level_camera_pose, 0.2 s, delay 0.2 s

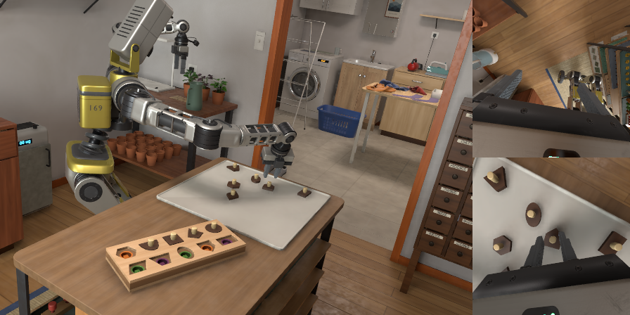R 214 625 1467, -7 93 37, 98 0 19, 30. L -238 401 2145, 0 100 0, 37 0 -93, 110. Base. Camera 690, 5 36 93, 99 -13 0
R553656617493593537598500519030 L441600786500600500537500407110 B500500500

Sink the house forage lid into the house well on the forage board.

R553663617
